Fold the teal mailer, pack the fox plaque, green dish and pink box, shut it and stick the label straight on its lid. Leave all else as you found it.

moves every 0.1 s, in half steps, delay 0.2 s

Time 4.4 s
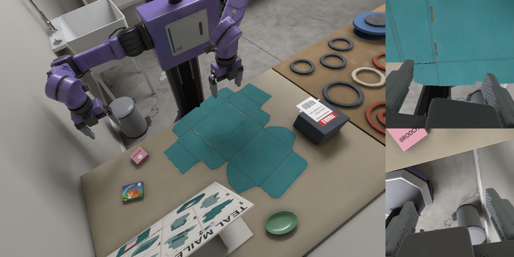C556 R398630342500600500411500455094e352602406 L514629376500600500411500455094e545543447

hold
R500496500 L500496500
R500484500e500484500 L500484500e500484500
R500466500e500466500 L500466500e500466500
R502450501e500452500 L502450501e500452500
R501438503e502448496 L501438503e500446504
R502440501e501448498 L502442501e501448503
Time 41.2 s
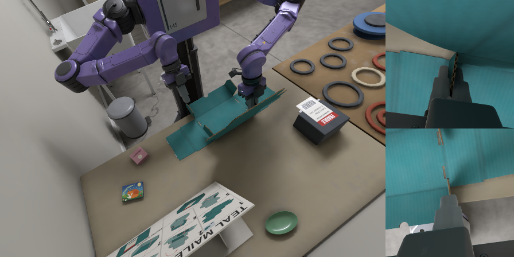C556 R474633372520592467415500447000e381589374 L540651368514596477415500447007e584592446

hold
hold
hold
hold
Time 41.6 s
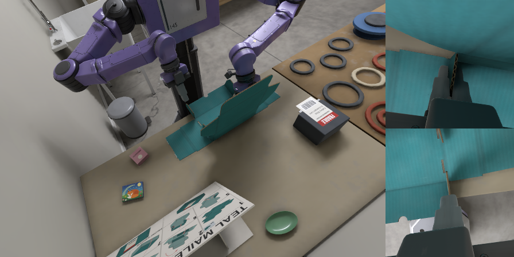C556 R474633372520593468415500447000e381589374 L540652368519593469415500447007e585593447

hold
R504502493
R506504489
hold
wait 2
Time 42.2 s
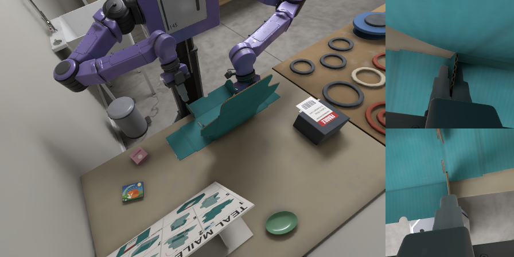C556 R474633372520593468415500447000e381589374 L540652368519593470415500447007e585593447

R497524496502502501500 L502526496495500497500
R494542499504504502500 L501528498487500491500
R495546497 L503528499480502487500
R502532492505502503500 L503528499482502488500e501522512
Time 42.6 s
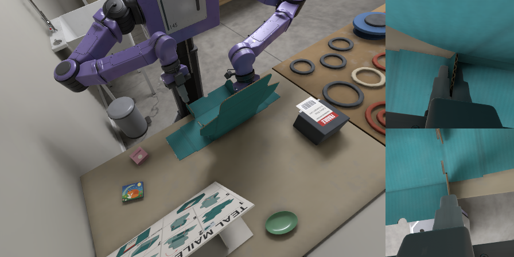C556 R474636372519593468415500448000e381590374 L539652369521591465415500447007e585593447

R512514477513500509500 L504526497488502493500
R522502464525500516500
R528500452533500520500e555500470 L503522495502500501500
R530502448534500521500e559502470
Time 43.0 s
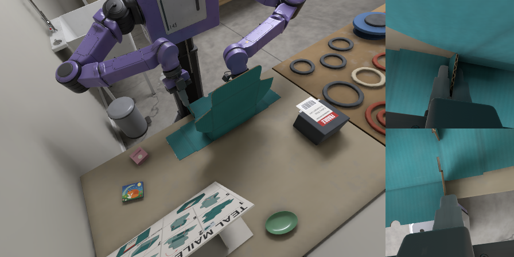C556 R474639370515596475414500448000e384591372 L539653369527585455415500448007e586595449

R529508450533500520500
R530514453527500517500
R530518453521500511500
R527522453514500508500
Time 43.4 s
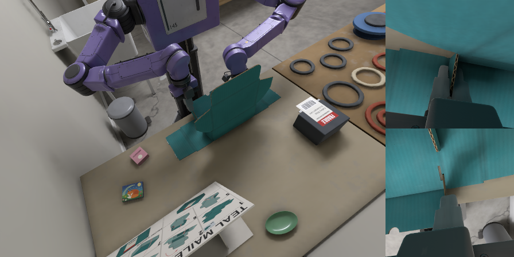C556 R479638362503600494414500448000e394590367 L539653369527585456415500447007e586595449

R526526455509500505500e536512492
R525530457e531520496
R525532457
R524534459
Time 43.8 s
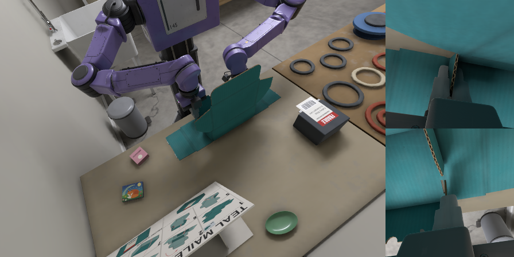C556 R484641355500600501415500448000e401591365 L539653369527586456415500447007e586595449

R518528471
R511520483
hold
hold
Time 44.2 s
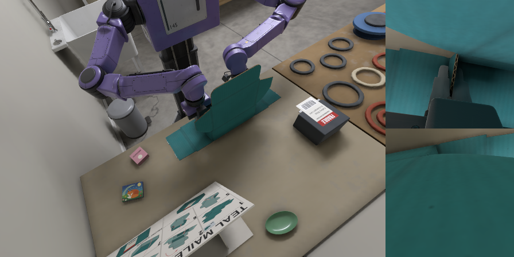C556 R487644350500600501415500448000e405593365 L539653369527586456415500447007e586595449

R504508493 L496516507526502514531
R502504492 L488512518545502526500
R501504494 L480508528540502524500e498490492
L477502535522502514500e502498501
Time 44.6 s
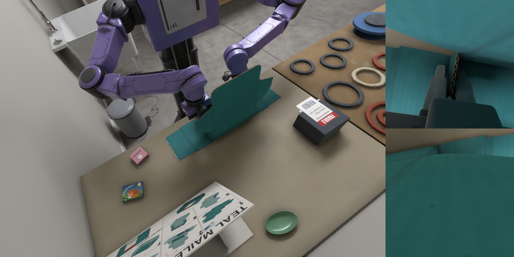C556 R487644350500600501415500448000e405593365 L539655370521592466415500448038e585594448

L478506536e502506505
L482506529502500501492
L489506517
hold
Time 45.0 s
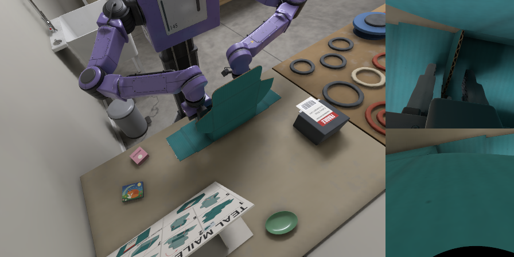C556 R487644350500600500415500448000e405593365 L535656376515596475414500448038e586594449

hold
L500502500500500500470
hold
hold
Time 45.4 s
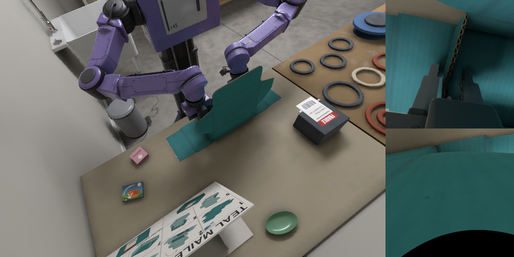C556 R487644350500600500415500448000e405593365 L534656377515596475414500448007e586594449

hold
L501504498
L501508498
R498500499 L501514498
R488476493
R470452484500500500500e472478501
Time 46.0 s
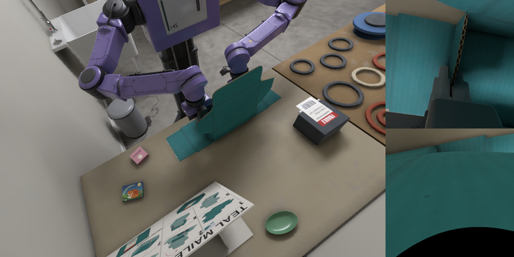C556 R487644350500600500415500448000e405593365 L534656377515596475414500448006e586594449

R440456463493502496500e441482512
R412482448488500493500e413492526
R395506437486500492500e398498538
R389514431484500491500e398498547
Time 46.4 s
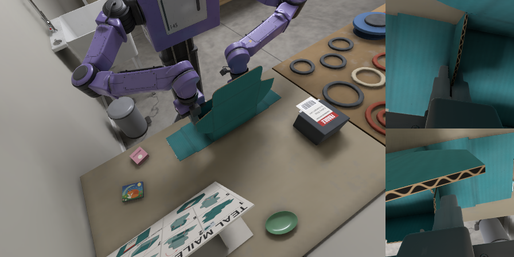C556 R478638345502600497414500449000e396590367 L534656377515596475414499448006e586594449

R393528433484500491500
R401546440486500492500
R421576453491500495500
R444594465
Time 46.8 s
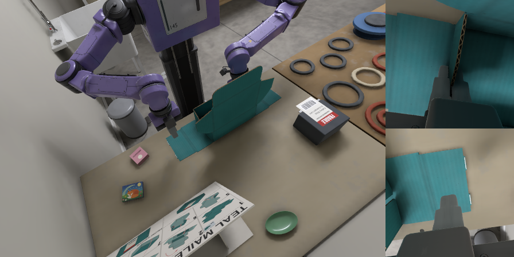C556 R458642333508599487414500448000e378589375 L534656377515596474414499448007e586594449

R472574480
R487540491
R499510497
hold
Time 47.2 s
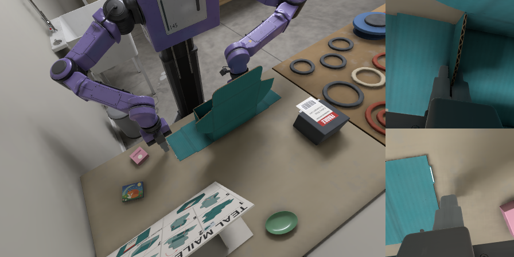C556 R451655329509599486414500448000e375590379 L534656377515596475414499448007e586594449

hold
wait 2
R500500500
hold
R500500500
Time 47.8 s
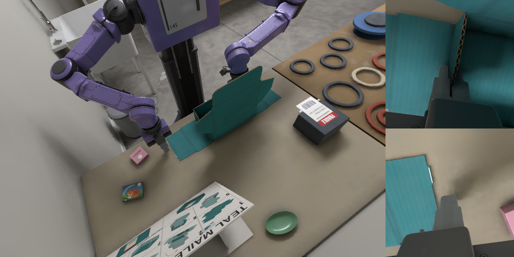C556 R451655329508599485414500448000e374590379 L534656377515596475414499448007e586594449

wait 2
L503506499
L502498501
L502496501
hold
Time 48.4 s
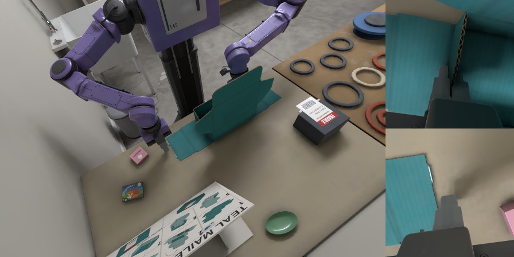C556 R451655329508599486414500448000e374590379 L534656377515596475414500448007e586594449

L500496500
R499500502
hold
L500500500500500500508
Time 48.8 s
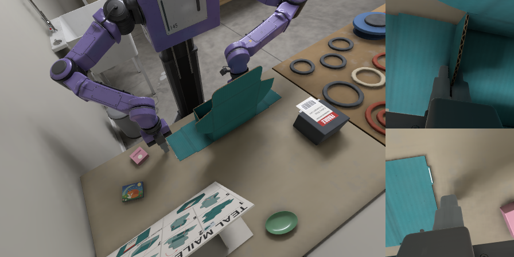C556 R451655329508599486414500448000e374590379 L534655377515596475414500448006e586593449

hold
L500498500
hold
hold
hold
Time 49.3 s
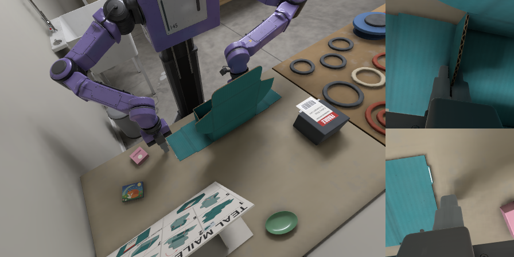C556 R451655329508599486414500448000e374590379 L534655377516596475414501448006e586593448

hold
hold
L500500500500500500490
hold
hold
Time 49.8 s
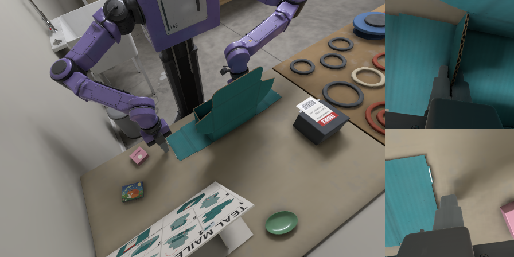C556 R451655329508599486414500448000e374590379 L534655377516596475414500448007e586593448

hold
hold
L500500500500500500509
hold
hold
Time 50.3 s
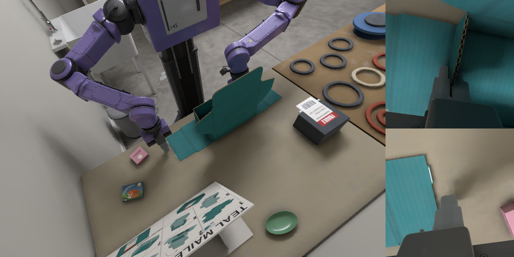C556 R451655329508599486414500448000e374590379 L534655377516596475414500448007e586593448

hold
hold
L499500502500500500490
hold
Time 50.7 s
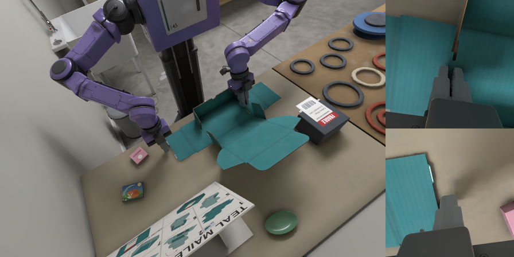C556 R451655329508599486414500448000e374590379 L534655377516596475414500448007e586593448

hold
hold
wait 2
R513456505e505498496
R529416513e507490490
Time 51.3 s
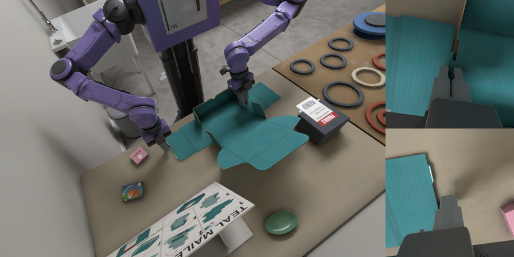C556 R451655329508599486414500448000e374590379 L534655377516595475414500448006e586593448

R551396527502498501500e523488478
R568410543505498503500e539492469
R584438559511500506500
R595464572514500508500
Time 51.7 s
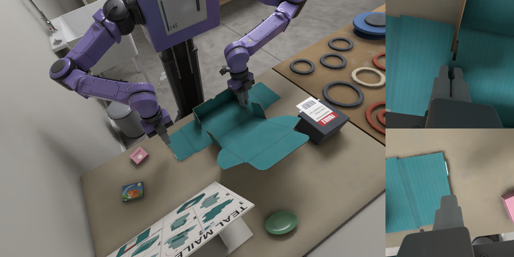C556 R458640333508599487415500448000e378589376 L534655377516595475415500448006e586593448

R601480579516500509500e588502454
R601488579515500510500e595504458
R587512570512500507500e587512469 L501504498
R568536555511500506500e569520482 L501506498
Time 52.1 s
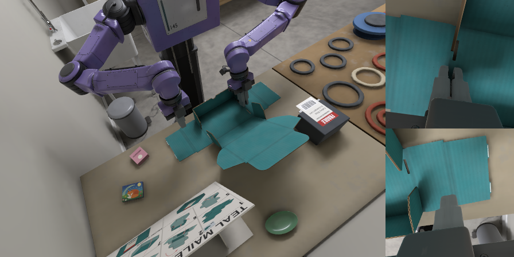C556 R476635347503600495415500448000e393589368 L534655377516595475415500448006e586593448

R541544533 L500506500
R517536514
R505522503
R500514500
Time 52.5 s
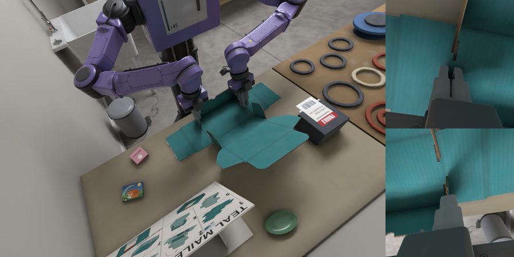C556 R485641354500600500415500448000e402592366 L534656377516595475414500448006e586593448

R500508500500500500500
L500500500502500501532
hold
hold
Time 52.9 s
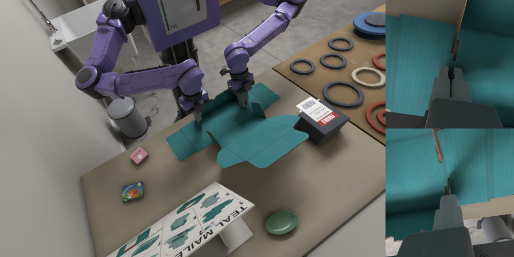C556 R485642354500600500415500448000e402592366 L534656377516596475415500448013e586594448

hold
L503498495502500501500
L515490476517500511500e490498485
L527480453534500521500e479490468
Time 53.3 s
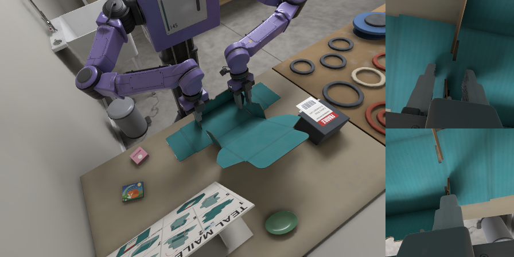C556 R485642354500600500415500448000e402592366 L534656377515596476414500448038e586593448

L535474439548500528500e465484452
L530474439553500533500e448482436
L523482453553500533500e437488432
L513488471553498533497e429488434
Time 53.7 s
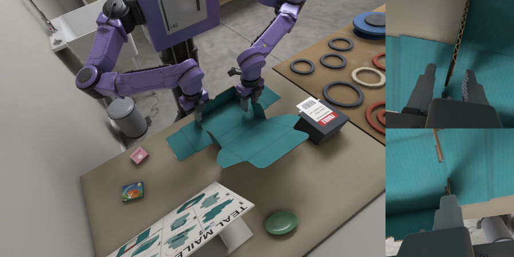C556 R485642354500600500415500448000e402593366 L540652368501600501414501448038e580591441

L509494482549498531500e420490437
L508496486546498529500e404494437
L508498489536500522495
L504498493522500514500
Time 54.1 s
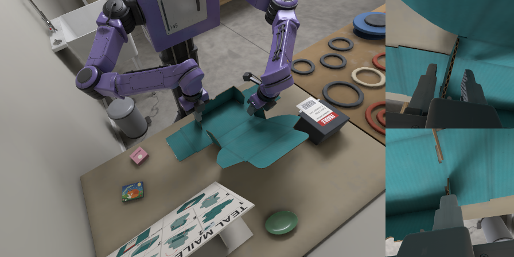C556 R485642354500600500415500448000e402593366 L542651364481593531414500448035e566590429

L504498497509500505470
L502500501
hold
hold
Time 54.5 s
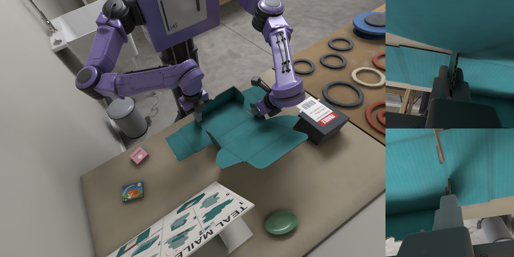C556 R485642354500600500415500448000e402593366 L542650363476588540414500449007e557589424

hold
L501502498
L500504500496500498500
L499504502487500491500
L497506505475500484500
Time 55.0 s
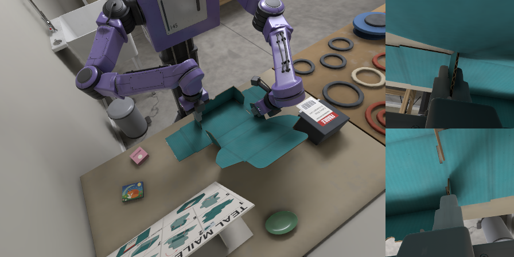C556 R485642354500600500415500448000e402593366 L542650363476588540414500448006e557589424

L497508510467500480500
L495508513464500478500e578508553
L493510512462500477500
L493510512462500477500
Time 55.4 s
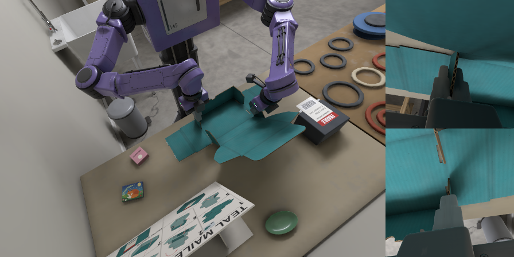C556 R485642354500600500415500448000e402593366 L541650364485596525414500448007e571589432

L493512512462500477500
L493512512462500477500e539508541
L493514512460500476500e532512538
L493514512460500476500e527512535
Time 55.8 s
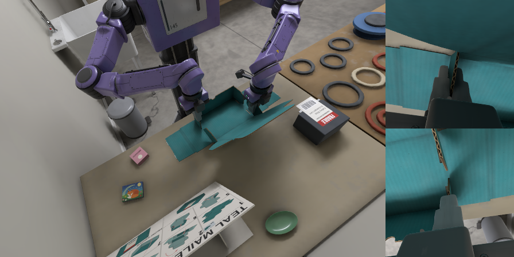C556 R485642354500600500415500448000e402593366 L540651366500600501415500448007e580590440

L494516511462500477500e521512529
L495516509462500477500e515514524
L495516509464500478500e510516519
L496516507471500482500
